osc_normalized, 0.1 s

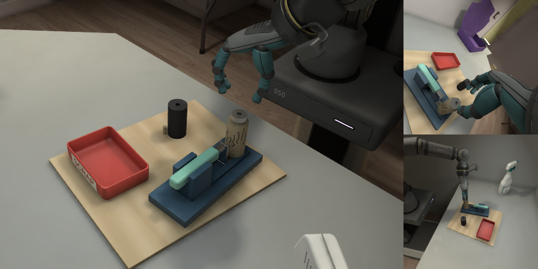R 475 41 908, 0 0 -100, 20 -98 0, 38, tips 13 14 104, 20 64 105, 5 65 105. Camera 918 315 1259, -61 -46 -65, -64 76 6

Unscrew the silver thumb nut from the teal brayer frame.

[-0.003, -0.002, -0.009, 0.000, -0.001, -0.099, 0.07, 0.000, 0.000, 0.000, 0.000, 0.000, 0.000, 0.000, 0.000, 0.000]
